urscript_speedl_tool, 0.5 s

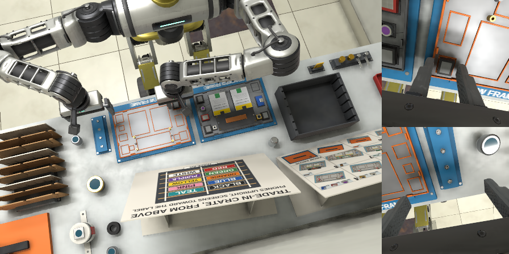R -325 909 315, 0 100 0, -97 0 -24, 110. L -70 968 376, 0 100 0, -97 0 -24, 34. Base. Camera 989, -2 96 29, 100 2 0

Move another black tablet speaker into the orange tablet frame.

speedl(in_tool([0.000, 0.000, 0.000, 0.00, 0.00, 0.00]), a=5) # right
rq_move(0) # right
speedl(in_tool([0.033, -0.076, -0.052, 0.00, 0.00, -0.23]), a=5) # left
rq_move(176) # left
set_base([0.000, 0.000, 0.000])
